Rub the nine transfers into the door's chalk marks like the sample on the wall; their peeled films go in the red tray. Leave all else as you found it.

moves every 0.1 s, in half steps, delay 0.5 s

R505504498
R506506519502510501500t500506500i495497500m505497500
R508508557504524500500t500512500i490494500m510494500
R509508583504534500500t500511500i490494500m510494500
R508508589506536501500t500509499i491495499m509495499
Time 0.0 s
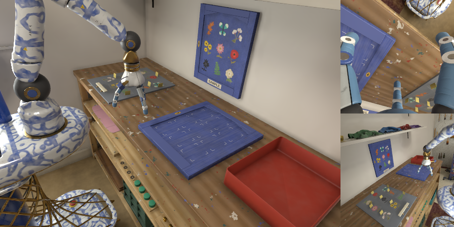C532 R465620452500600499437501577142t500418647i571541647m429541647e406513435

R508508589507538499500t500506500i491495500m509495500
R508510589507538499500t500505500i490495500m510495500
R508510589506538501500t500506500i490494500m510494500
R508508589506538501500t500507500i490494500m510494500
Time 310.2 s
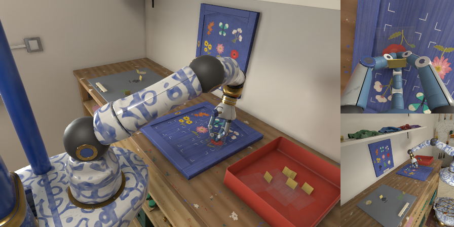C532 R552646430480593470465522591000t500493644i506501645m494504645e524560385

R491484491524518481500e477438437
R491484491525520479500e469436440
R490486492525520479500e464436446
R493486492522520480500e462444452
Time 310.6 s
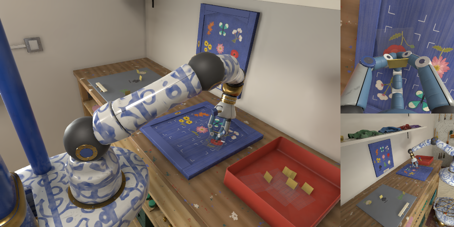C532 R552643429482595473467520592000t500493644i506501645m494504645e522555381

R496492495516512488500e473464469
hold
R500502500
hold
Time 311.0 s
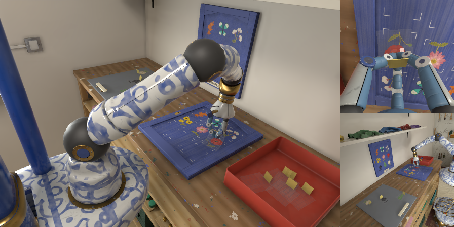C532 R550640428493599491482508598000t500492644i506501645m494504645e517542369

hold
R496494495
R491486491
R486482488
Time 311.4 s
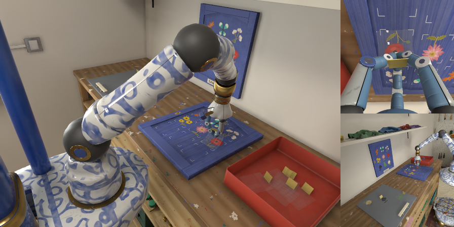C532 R549638428500600500489500599000t500492644i506501645m494504645e514538365

R484484487
R484486484
R484482484
R486458488498506499500
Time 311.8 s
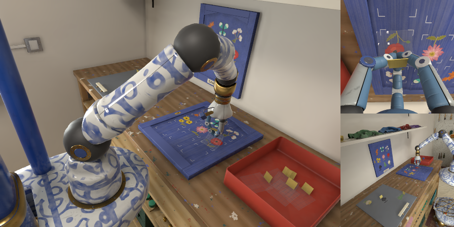C532 R549637427500600500489500599000t500492644i506501645m494504645e512537364

R492432486498512499500
R509420475500514500500
R528426458499512502500
R548456437499508502500
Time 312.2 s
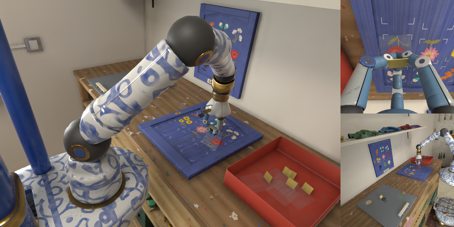C532 R545632424500600500489500599000t500492644i506501645m494504645e509533361

R562486424e502504458
R569502415e513514455
R569504412
R568504414
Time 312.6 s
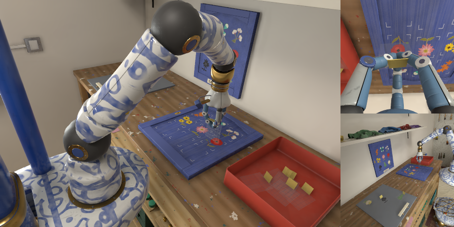C532 R546619420501600500497500600000t500492644i506501645m494504645e501526358

R567504416
R569506415
R569504415
R568504414
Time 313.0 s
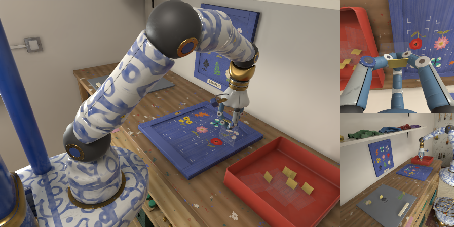C532 R558615404499600500499500600000t500492644i506501645m494504645e503528349

R567504416499500497500e524532470
R567504416
R567508416
R562524424m524486480
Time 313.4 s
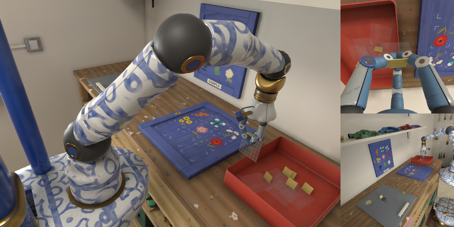C532 R574615384499600500499500600000t500492644i506501645m494504645e507533343

R552544438
R535568462
R520582488
R517582507
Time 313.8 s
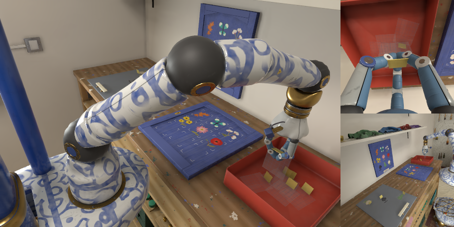C532 R586616368499600500499500600000t500492644i506501645m494504645e513542337

R520572518
R529560523
R534550525
R537546527
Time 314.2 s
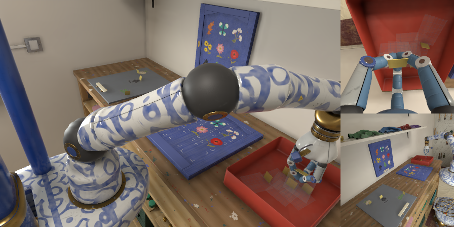C532 R596628357499600500499500600000t500492644i506501645m494504645e519551335

R534542525
R520528518
hold
hold
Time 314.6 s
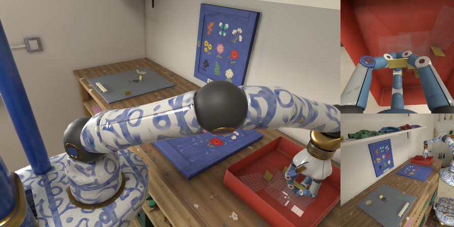C532 R600640361499600500499500600000t500492644i506501645m494504645e526560339

hold
Rt500512493i482491487m519489486
Rt500504498i494497496m507496496
Rt500499500i501500500m499500500
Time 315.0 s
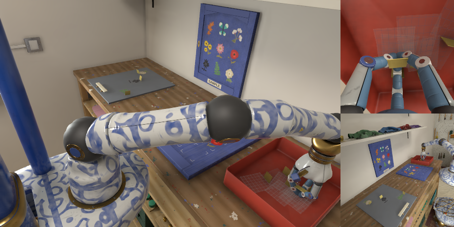C532 R606647365499600500499500600000t500493644i506501645m494504645e530567344

Rt500499500i501501500m499501500
Rt500498500i501501500m499501500
R500502500t500498499i501501499m499501499
Rt500494500i506504500m495503500
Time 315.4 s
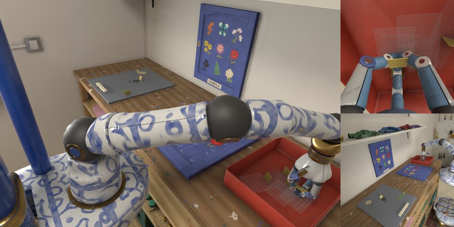C532 R606646365500600500499500600000t500492644i506501645m493504645e529567344

Rt500490501i510507501m490505500
Rt500491502i510507502m491505501
Ri507505501
Rt500497501
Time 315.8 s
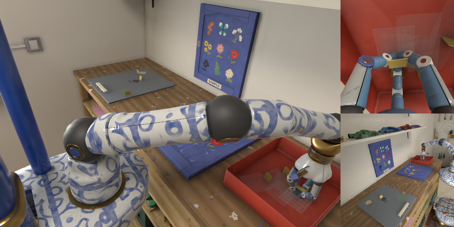C532 R606646365500600500499500600003t500490645i508502646m491506646e529567344

Ri501502500
R500500500
R500492500
R500478500m499500500e496490495
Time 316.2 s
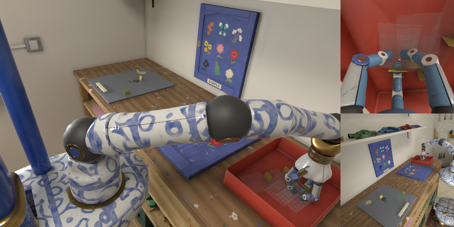C532 R606646365500600500499500600023t500480646i517509646m483510646e529567344

R500444500
R501414498
R499396502
R499398502
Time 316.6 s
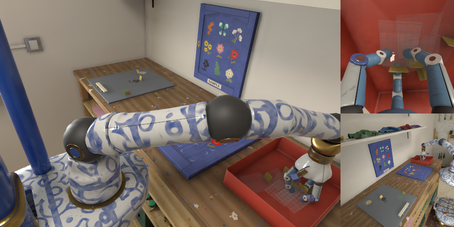C532 R606646365500600500499500600027t500478647i519511646m482511646e529567344

R500434500
hold
hold
hold
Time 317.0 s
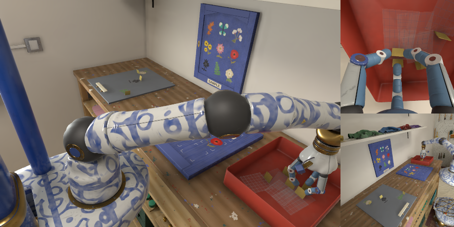C532 R606632365500600500499500600028t500478647i519511646m481511646e527561345

R497502501
hold
R498502504
R499504518500502500500
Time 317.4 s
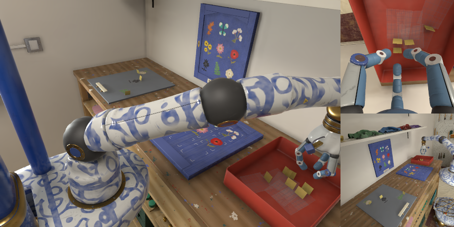C532 R606621365500600500499500600028t500478647i519511646m481511646e527559347

R496506545500504500500
R491510579498508499500
R485512610498510499500
R476512640498514499500e496486582
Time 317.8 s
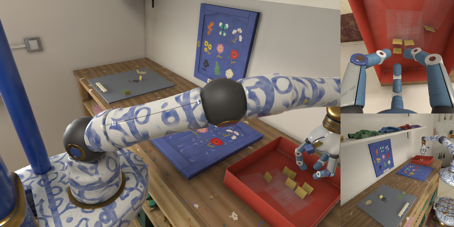C532 R606621365500600500499500600028t500478647i519511646m481511646e527559347

R461514663498518499500e488480601
R444514681497522496500e479476609
R429514692498526495500e468476612
R414514695500530496500e457476616
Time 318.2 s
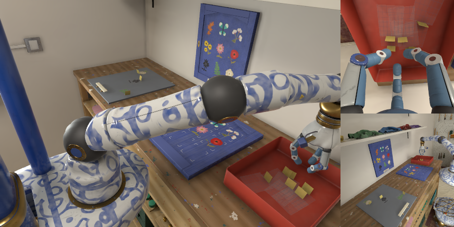C532 R605622380501600499504501600028t500478647i519511646m481511646e527559354

R396512694501532494500e443474617
R381508688504534493500e430472612
R369504677507536492500e418472603
R363500662509538491500e412470591
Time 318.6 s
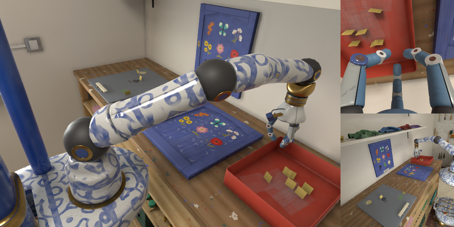C532 R596624411502600497517503599028t500478647i518511646m481511646e523555376

R359496644511538492500e405470578
R362492627513538493500e404472566
R369490611515536494500e406474551
R378488593516534495500e413476539
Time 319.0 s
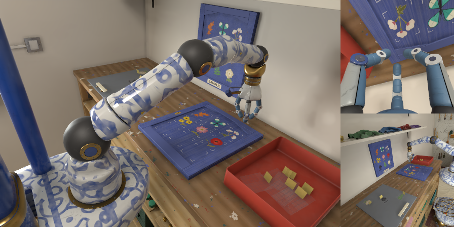C532 R574626451507600497540500592028t500478647i518511646m481511646e510550400

R391486575515530497500e422478526
R407486557514524499500e434480516
R427488542512520500500e447484510
R448492528509514500500e462488507
